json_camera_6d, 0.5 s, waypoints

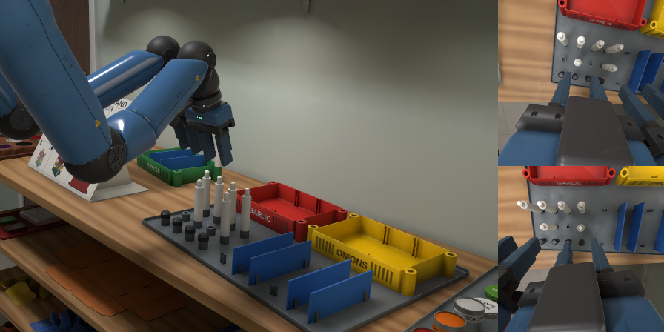R -67 -21 1200, 16 84 51, 77 22 -60, 38. L -135 -49 1284, 21 86 46, 62 24 -75, 38. Base. Camera 527, 6 -96 -27
{"right": {"position": [-0.067, -0.021, 1.200], "rotation": [0.617, -0.492, 0.614, 0.770, 0.218, -0.600], "gripper": 0.038}, "left": {"position": [-0.135, -0.049, 1.284], "rotation": [0.756, -0.442, 0.483, 0.619, 0.241, -0.747], "gripper": 0.038}, "base": [0.000, 0.000, 0.000]}

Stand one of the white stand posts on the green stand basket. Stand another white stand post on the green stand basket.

{"right": {"position": [-0.052, 0.095, 1.264], "rotation": [0.607, -0.494, 0.623, 0.779, 0.215, -0.589], "gripper": 0.038}, "left": {"position": [-0.120, 0.068, 1.345], "rotation": [0.745, -0.451, 0.492, 0.632, 0.241, -0.737], "gripper": 0.038}, "base": [0.000, 0.000, 0.000]}
